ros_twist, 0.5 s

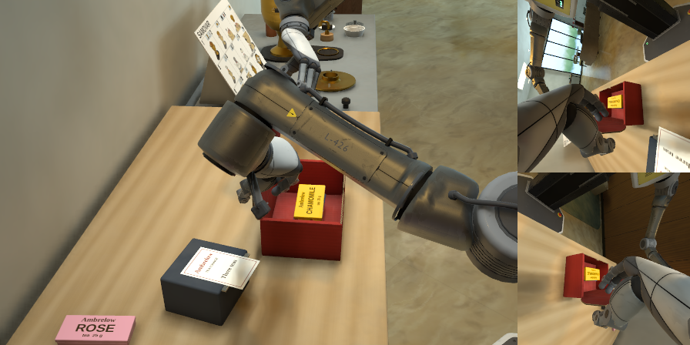R 707 -184 976, 42 41 -81, -71 71 0, 43, tips 14 21 134, 25 81 135, 6 80 135, -12 80 131. L 708 194 977, 41 -42 -81, 71 70 0, 43, tips 14 -21 134, 25 -80 135, 6 -80 135, -11 -81 131. Base. Camera 563 984 1493, 16 -84 -51, -99 -16 -4

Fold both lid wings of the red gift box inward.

right_twist: {linear: {x: 0.012, y: 0.060, z: -0.031}, angular: {x: 0.00, y: 0.00, z: 0.00}}
right_gripper: {position: 0.029}
right_thumb: {thumb_x: 0.000, thumb_y: 0.008, thumb_z: 0.000}
right_index: {index_x: 0.000, index_y: -0.015, index_z: 0.000}
right_middle: {middle_x: 0.000, middle_y: -0.019, middle_z: 0.000}
right_ring: {ring_x: 0.000, ring_y: -0.019, ring_z: 0.000}
left_twist: {linear: {x: 0.011, y: -0.059, z: -0.030}, angular: {x: 0.00, y: 0.00, z: 0.02}}
left_gripper: {position: 0.028}
left_thumb: {thumb_x: 0.002, thumb_y: -0.012, thumb_z: 0.000}
left_index: {index_x: 0.000, index_y: 0.014, index_z: 0.000}
left_middle: {middle_x: 0.000, middle_y: 0.019, middle_z: 0.000}
left_ring: {ring_x: 0.000, ring_y: 0.019, ring_z: 0.000}
cmd_vel: {linear: {x: 0.000, y: 0.000}, angular: {z: 0.000}}
